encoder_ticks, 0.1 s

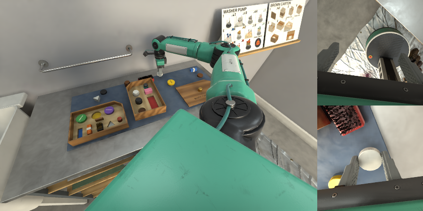R joints 72 73 -77 77 85 -85 -44, 564 -635 53, 0 -1 -100, 74 -68 1, 41. L joints 101 62 -69 116 110 -115 60, 447 306 345, 0 0 -100, 0 -100 0, 110. Torso joints 574. Base. Head -50 50. Camera 91 -70 565, 42 -48 -77, -76 -64 -1
2864,2876,1172,2919,3015,1084,1547,41,3199,2752,1264,3366,3301,743,2727,110,574,0,0,2048,1481,2618

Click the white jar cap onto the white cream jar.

2889,2878,1192,2976,3016,1032,1583,30,3199,2751,1264,3366,3301,743,2726,110,574,0,0,2048,1481,2618
